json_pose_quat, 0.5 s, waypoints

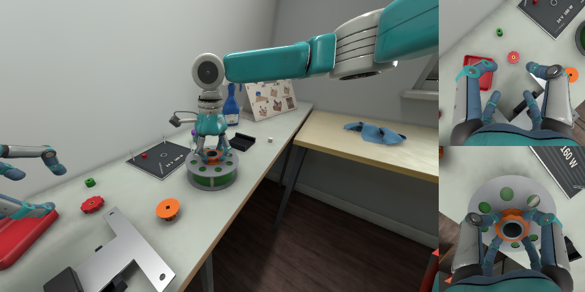R 467 -217 1004, 0 0 -100, 42 -91 0, 48, tips 0 -30 122, 31 0 122, 0 32 122, -30 0 122. L 439 112 1069, 48 -18 -86, 33 -87 37, 65, tips 0 39 123, 40 0 123, 0 -39 123, -39 0 124. Base. Head -32 30. Camera 153 -48 1238, 73 -46 -50, -53 -85 0
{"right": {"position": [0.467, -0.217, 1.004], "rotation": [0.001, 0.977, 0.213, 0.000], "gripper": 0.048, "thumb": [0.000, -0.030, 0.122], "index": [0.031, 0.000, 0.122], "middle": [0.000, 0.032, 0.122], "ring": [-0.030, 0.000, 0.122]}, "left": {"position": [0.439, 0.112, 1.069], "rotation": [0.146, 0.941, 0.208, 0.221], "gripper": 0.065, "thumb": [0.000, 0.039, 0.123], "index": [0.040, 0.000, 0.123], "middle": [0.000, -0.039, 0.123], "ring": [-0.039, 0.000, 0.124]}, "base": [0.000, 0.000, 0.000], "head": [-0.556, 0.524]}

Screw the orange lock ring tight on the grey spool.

{"right": {"position": [0.467, -0.217, 1.006], "rotation": [-0.003, 0.977, 0.215, -0.002], "gripper": 0.056, "thumb": [0.000, -0.034, 0.123], "index": [0.035, 0.000, 0.123], "middle": [0.000, 0.036, 0.122], "ring": [-0.035, 0.000, 0.123]}, "left": {"middle": [0.000, -0.040, 0.123], "ring": [-0.039, 0.000, 0.123]}, "base": [-0.001, 0.000, 0.001], "head": [-0.554, 0.524]}
